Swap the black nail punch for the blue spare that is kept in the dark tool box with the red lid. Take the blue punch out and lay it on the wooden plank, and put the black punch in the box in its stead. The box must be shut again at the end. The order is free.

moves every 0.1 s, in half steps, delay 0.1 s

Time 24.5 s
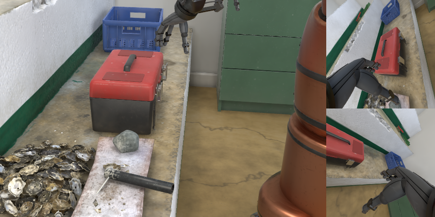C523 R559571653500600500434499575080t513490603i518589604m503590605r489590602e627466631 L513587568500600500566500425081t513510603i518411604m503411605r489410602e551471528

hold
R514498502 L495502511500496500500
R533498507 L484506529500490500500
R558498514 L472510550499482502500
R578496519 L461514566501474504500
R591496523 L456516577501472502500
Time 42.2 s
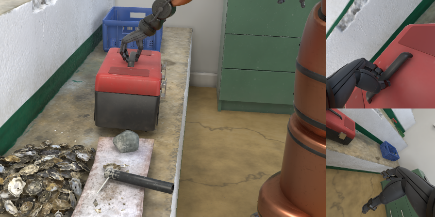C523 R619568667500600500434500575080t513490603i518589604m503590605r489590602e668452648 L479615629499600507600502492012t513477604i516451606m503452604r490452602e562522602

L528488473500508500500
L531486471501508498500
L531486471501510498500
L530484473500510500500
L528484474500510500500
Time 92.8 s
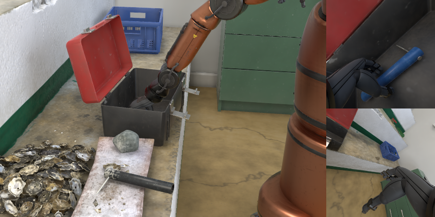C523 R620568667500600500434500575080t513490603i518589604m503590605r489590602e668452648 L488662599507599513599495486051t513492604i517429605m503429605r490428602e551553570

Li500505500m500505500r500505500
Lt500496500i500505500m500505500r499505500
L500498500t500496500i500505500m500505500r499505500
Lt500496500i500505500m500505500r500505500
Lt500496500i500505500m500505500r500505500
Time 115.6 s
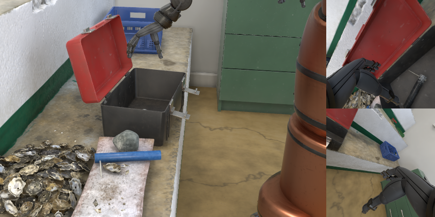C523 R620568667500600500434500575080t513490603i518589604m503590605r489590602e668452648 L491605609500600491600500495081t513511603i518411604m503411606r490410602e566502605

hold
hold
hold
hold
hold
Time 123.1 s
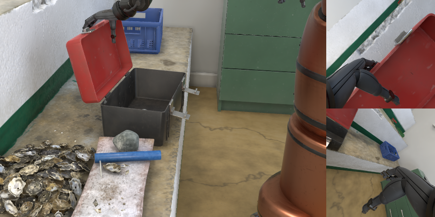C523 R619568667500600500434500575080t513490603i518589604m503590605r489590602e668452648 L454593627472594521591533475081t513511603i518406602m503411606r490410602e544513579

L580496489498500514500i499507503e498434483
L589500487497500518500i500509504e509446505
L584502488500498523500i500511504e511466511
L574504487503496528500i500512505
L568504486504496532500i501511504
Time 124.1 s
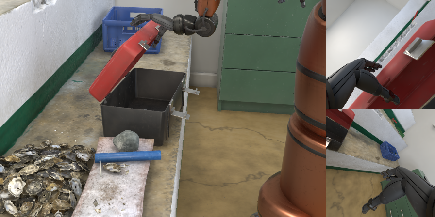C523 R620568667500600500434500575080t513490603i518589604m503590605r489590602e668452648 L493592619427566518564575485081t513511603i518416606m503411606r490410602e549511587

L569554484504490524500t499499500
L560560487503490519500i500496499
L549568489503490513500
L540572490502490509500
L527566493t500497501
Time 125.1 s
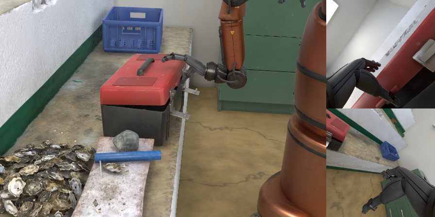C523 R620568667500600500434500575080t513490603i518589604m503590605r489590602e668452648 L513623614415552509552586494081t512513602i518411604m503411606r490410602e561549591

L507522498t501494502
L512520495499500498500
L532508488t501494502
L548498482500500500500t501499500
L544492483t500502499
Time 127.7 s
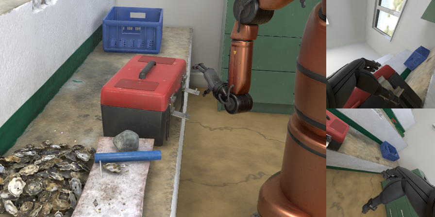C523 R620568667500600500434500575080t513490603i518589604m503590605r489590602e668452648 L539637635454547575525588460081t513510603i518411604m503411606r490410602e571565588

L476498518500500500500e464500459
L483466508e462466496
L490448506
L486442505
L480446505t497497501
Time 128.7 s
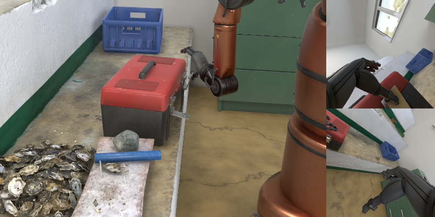C523 R620568667500600500434500575080t513490603i518589604m503590605r489590602e668452648 L528621641454547575525588460081t512510603i518411604m503411606r490410602e557547587

L494490498t501500500
L509494490
L525496470
L535502447502496501500
L525512424502492501500
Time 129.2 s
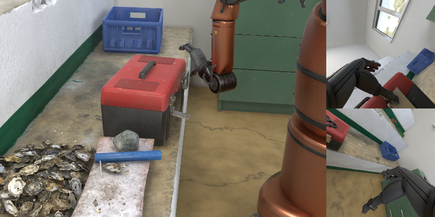C523 R620568667500600500434500575080t513490603i518589604m503590605r489590602e668452648 L530619636454547575525588460081t513510603i518411604m503411606r490410602e556546586

L510524410502490501500e480530445
L502528403502488501500e472538415
L501528401501488502500e475538404
L501526401501488502500e482538400
L500528402502488501500e490538393
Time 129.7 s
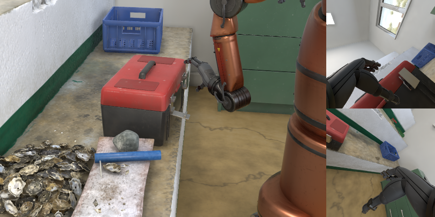C523 R620568667500600500434500575080t513490603i518589604m503590605r489590602e668452648 L532626610445546570528589464081t513510603i518411604m503411606r490410602e550555564

L500526409504490501500e498536394
L500522417502490501500e505530400
L501516438502492501500e509520424
L500510461e510514449
L499506481500498500500e505506474
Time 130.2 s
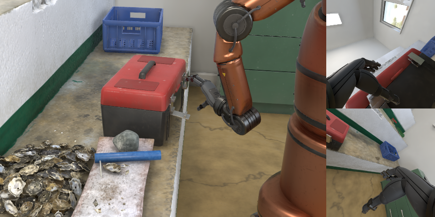C523 R620568667500600500434500575080t513490603i518589604m503590605r489590602e668452648 L532632588439544566530590468081t513510603i518411604m503411606r490410602e551563541

Le502502492
hold
hold
hold
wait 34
L493516488e511514482
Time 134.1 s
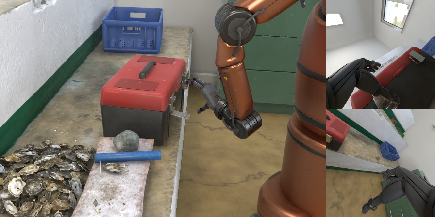C523 R620568667500600500434500575080t513490603i518589604m503590605r489590602e668452648 L531633587438544565530590468081t513510603i518411604m503411606r490410602e551563540

L482532476e522528467
L470534479e526530468
L464524488e521522477
L474496497e498496485
L485466502e476470489
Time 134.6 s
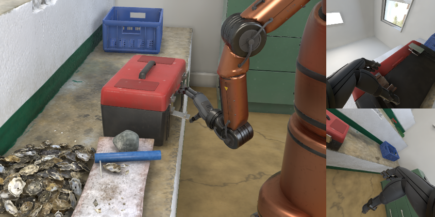C523 R620568667500600500434500575080t513490603i518589604m503590605r489590602e668452648 L524638583438544565530590468081t513510603i518411604m503411606r490410602e555567533

L489450503e469456477
L489444503t499499500e470452473
L482446503
L476452506t498499500
L472464505t499500500
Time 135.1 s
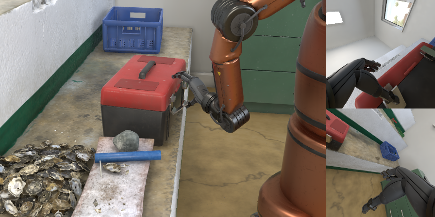C523 R620568667500600500434500575080t513490603i518589604m503590605r489590602e668452648 L520624584438544565531590468081t513510603i518411604m503411606r490410602e547554529

L472472505
L474480505
L482486503
L497490503
L515492504500498500500
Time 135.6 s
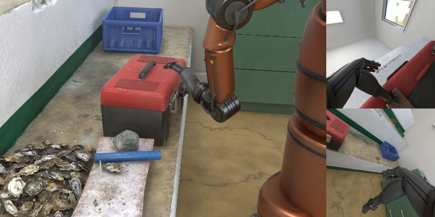C523 R620568667500600500434500575080t513490603i518589604m503590605r489590602e668452648 L515619585439544565531590468081t513511603i518411604m503411606r490410602e544549529

L530486504495494495500
L538478506491490487500
L525476507489486480500
L507476504486484475500
L499476502485482473500
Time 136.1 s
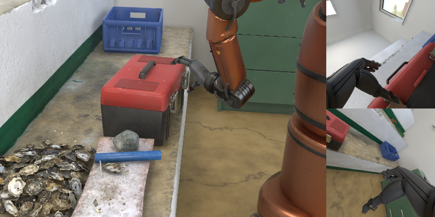C523 R620568667500600500434500575080t513490603i518589604m503590605r489590602e668452648 L521615586439558554547581465081t513511603i518411604m503411606r490410602e541540527

L499478502485482473500
L499478502485482473500
L499476504483482472500
L499478504483482472500
L499478504484482475500
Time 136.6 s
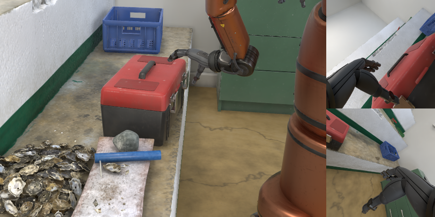C523 R620568667500600500434500575080t513490603i518589604m503590605r489590602e668452648 L521609586450580534572560465081t513511603i518411604m503411606r490410602e538524527

L498478501484482475500e492440521
L498478501483482472500
L497478503483482472500
L498480501484482475500
L498482501486484477500
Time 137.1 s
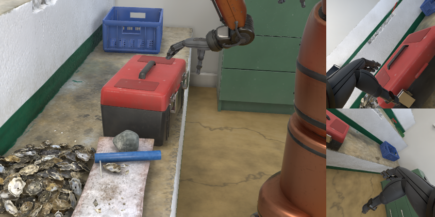C523 R620568667500600500434500575080t513490603i518589604m503590605r489590602e668452648 L521604586468594513590534472081t513511603i518411604m503411606r490410602e537508533

L498484501489486480500
L500490500493492488500
hold
L500500500
hold
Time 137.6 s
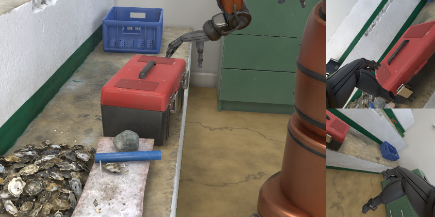C523 R620568667500600500434500575080t513490603i518589604m503590605r489590602e668452648 L522602586477597506594524476081t513511603i518411604m503411606r490410602e537502535

hold
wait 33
L486502515501500498500t500496501i500503501m500502500r500503500
L467504530500500494500t500483501i500514501m500512499r500512500
L452506547499500489500m500511500r500512500
L440508560500500485500t500487501i500511500m500511500r500512500e499500527
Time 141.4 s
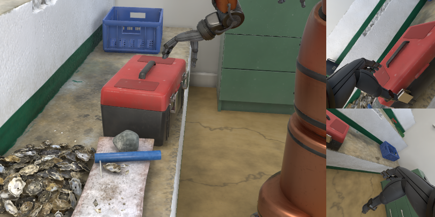C523 R620568667500600500434500575080t513490603i518589604m503590605r489590602e668452648 L515603593481598506595520476064t513498605i518423606m503420605r490420602e537501539

L434508567500500485500t500495500i500509500m500512500r500511500
L430508566500500485500t500495500i500505500m500505500r500505500
L430508566500500485500i500504500m500505500r500505500
L432512564502500486500t500496500m500501500r500503500
L444524553501500488500t501486498i500507499m500505499
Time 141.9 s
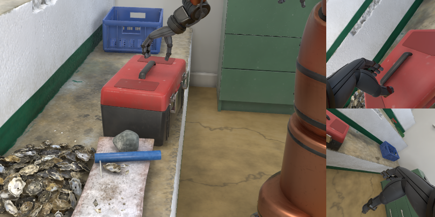C523 R620568667500600500434500575080t513490603i518589604m503590605r489590602e668452648 L497606611496600507597506476048t513490604i518430606m503429605r490430602e537504552

L460538539500500492500t500496500i500503500m500502500e500548537
L480546519501500496500t500502500i500499500e499552518
L495544505i500497500
L500536500
L500524500
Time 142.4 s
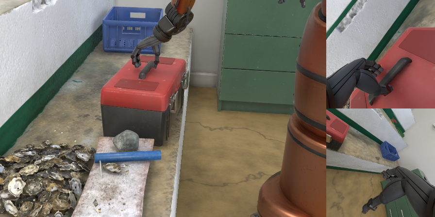C523 R620568667500600500434500575080t513490603i518589604m503590605r489590602e669452648 L491617617500600507597502476045t513489604i518432605m503431605r490431602e537515558

L500514500
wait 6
Lt500501500
hold
Lt500495500i500505500m500505500r500505500
hold
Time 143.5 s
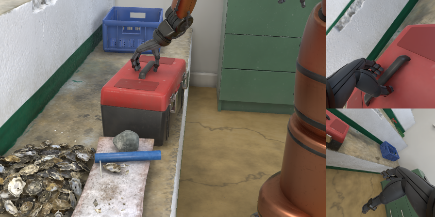C523 R620568667500600500434500575080t513490603i518589604m503590605r489590602e669452648 L491619617500600507597502476045t513489604i518432605m503432605r490432602e537517559

Li500505500r500505500
Lt500495500i500505500m500505500r500505500
Li500505500m500505500r500505500
Lt500496500m500505500r500505500
Lt500496500i500504500m500505500r500505500
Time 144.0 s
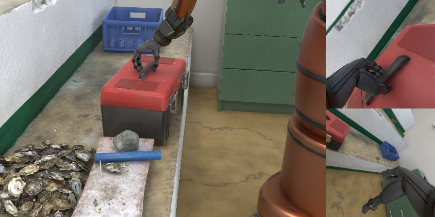C523 R620568667500600500434500575080t513490603i518589604m503590605r489590602e669452648 L491619617500600507597502476032t513485605i518440605m503440605r490440602e537517559

Lt500495500i500504500m500505500r500505500
Lt500495500i500504500m500505500r500505500
Lt500495500i500504500m500505500r500505500
Lt500494500i500504500m500505500r500505500
Lt500494500i500504500m500505500r500505500
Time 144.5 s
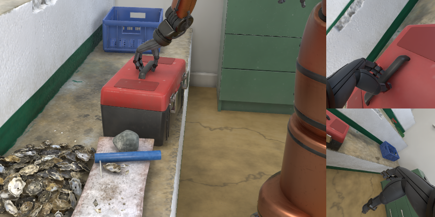C523 R620568667500600500434500575080t513490603i518589604m503590605r489590602e669452648 L491619617500600507597502476022t513481605i518446605m503447605r490448602e537517559

Lt500493500i500505500m500505500r500505500
Lt500496500i500505500m500505500r500501500
Lt500491498i500503499m500502499r500502499
Lt502478492i499509496m500504497r500504498
Lt503467486i499515493m501507496r500505498
Lt504466484i499517492m501509495
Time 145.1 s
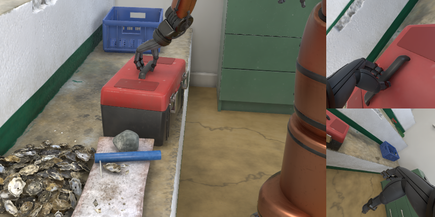C523 R620568667500600500434500575080t513490603i518589604m503590605r489590602e669452648 L491619617500600507597501476014t513476604i518449605m503451605r489450602e537517559

Li499518492m501510496r501506498
L498492499
L498486499t503468485
L498478499
L498472499
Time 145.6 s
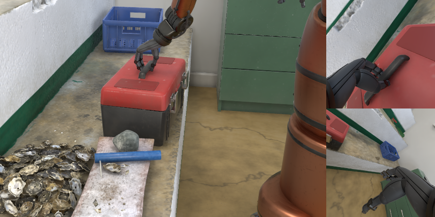C523 R619568667500600500434500575080t513490603i518589604m503590605r489590602e669452648 L492618616501600507597501476013t513475604i516449605m504451605r490450603e537516559

L498466501
L499466504
L501462502
L500470500
hold
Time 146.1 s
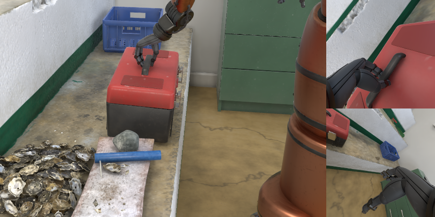C523 R619568667500600500434500575080t513490603i518589604m503590605r489590602e669452648 L491613617500600508597502476012t515475604i515449605m504452605r490452602e537512558

hold
L500482500
L500478500
L497476503
L494480507
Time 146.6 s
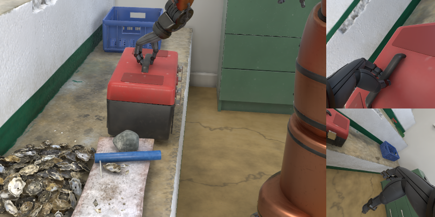C523 R619568667500600500434500575080t513490603i518589604m503590605r489590602e669452648 L491612617500600507597502476012t515476605i515449605m504452605r490452602e537511558

L489482511
L486486515500502500500
L482486520
L480486521
L477486523500502500500e503510519
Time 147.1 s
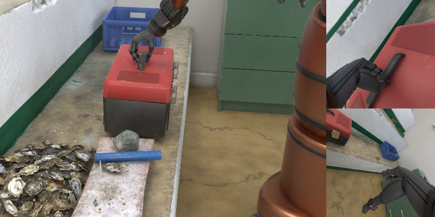C523 R619568667500600500434500575080t513490603i518589604m503590605r489590602e669452648 L486612622500600507597501475012t515476604i515449605m504452605r490452602e538512563

L475486524e505512520
L475486524500502500500e507510521
L480486521
L480482519499502502500
L483486516
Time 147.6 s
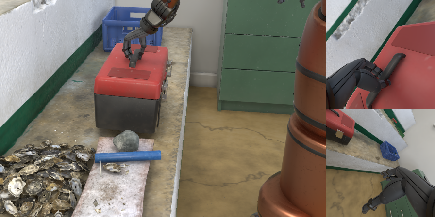C523 R619568667500600500434500575080t513490603i518589604m503590605r489590602e668452648 L479612628501600507596501473012t515476604i515449605m504452605r490452602e540518569

L488486513
L492486508
L495488503
L498490501
L502498501
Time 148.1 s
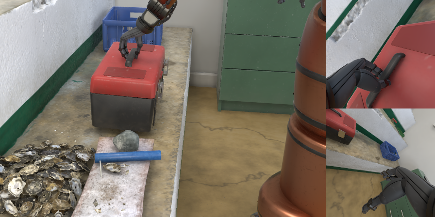C523 R619568667500600500434500575080t513490603i518589604m503590605r489590602e668452648 L477613630500600507596502473012t515476604i515449605m504452605r490452602e541521571

L502504501
L502508499
L501506498
L501506498
L501504498
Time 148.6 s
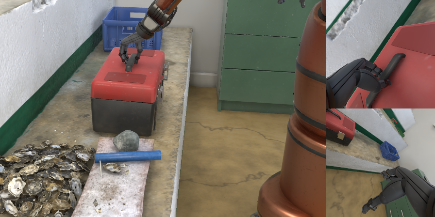C523 R619568667500600500434500575080t513490603i518589604m503590605r489590602e668452648 L477618630500600507596502473012t515475604i515449605m504452605r490452602e542526573

hold
L502492501
hold
hold
hold
